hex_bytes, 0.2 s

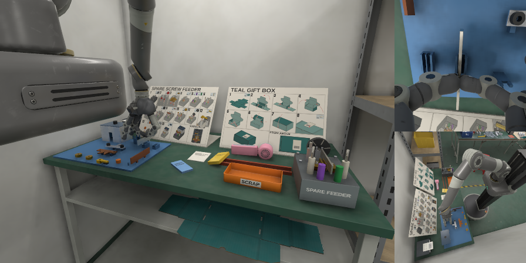R -240 269 886, 0 100 0, -93 -1 36, 0, tips 0 -12 158, 30 95 176, 0 8 160, -30 102 173. Base. Camera 1130, 0 27 96, 100 1 0

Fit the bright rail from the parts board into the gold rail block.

80E7CF6A9800800800FFF800800800800800800800800800800800800800800800
